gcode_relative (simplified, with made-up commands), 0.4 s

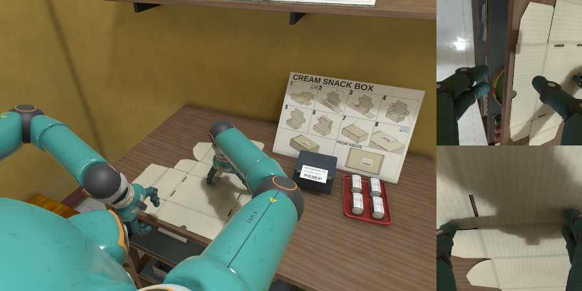R 601 -61 21, 20 0 -98, 1 100 0, 126, tips 0 -75 146, 12 74 147, -12 74 147. L 358 75 71, 41 0 -91, 91 -1 41, 52, tips 0 37 146, 12 -32 147, -12 -32 147. Base. Camera -14 -330 676, 72 36 -59, 42 -91 -4

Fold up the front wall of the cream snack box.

T1 G91 G1 X0.0 Y0.0 Z-4.3
T2 G91 G1 X0.0 Y0.0 Z0.0 A0.0 B0.0 C0.0 S45.1
T2 M100 (thumb) 0.0 -3.2 -0.2
T2 M100 (index) 0.0 -2.1 0.1
T2 M100 (middle) 0.0 -2.1 0.1
